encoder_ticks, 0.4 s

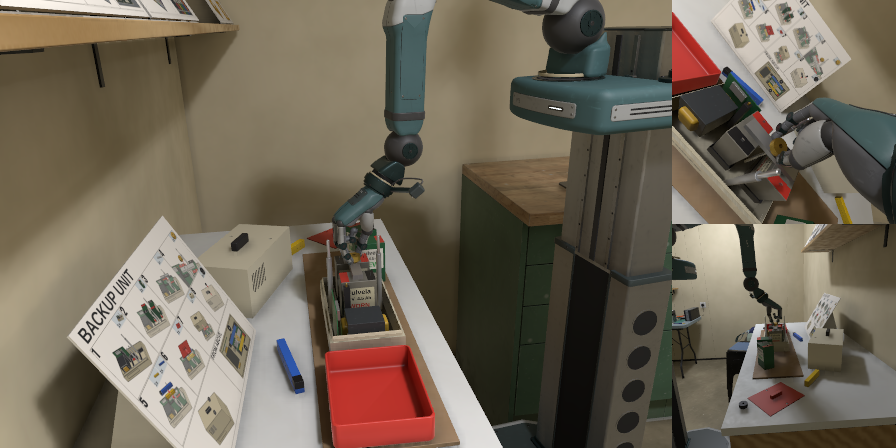R joints -1 59 119 -35 -2, 533 25 145, 0 -2 -100, 100 6 0, 1, tips 4 35 124, 27 60 125, 6 44 70. Torso joints 952. Camera 785 1007 587, -20 -92 -35, -97 23 -5
2033,2724,3398,1649,2022,1,4,35,124,27,60,125,6,44,70,952

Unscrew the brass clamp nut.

2033,2724,3397,1650,2021,4,-2,33,124,32,62,125,6,44,71,952
